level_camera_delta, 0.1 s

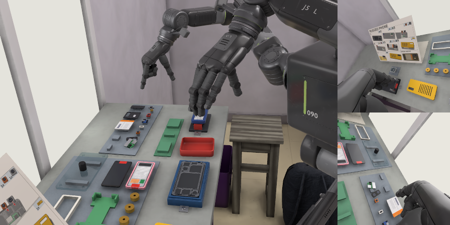R -73 471 1190, 6 100 -3, -91 4 -42, 72, tips 15 -12 123, 16 105 124, 6 44 75, -10 40 66, -22 39 60. L 77 318 685, 0 100 0, 84 0 55, 96, tips 15 12 123, 21 -106 124, 4 -106 125, -13 -107 122, -28 -104 102. Base. Camera 660, -3 45 89, 100 7 0

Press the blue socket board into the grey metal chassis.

R501516507499509497499t500500500i501500500m500500500r500500501l500500500 L500500500 B500500500
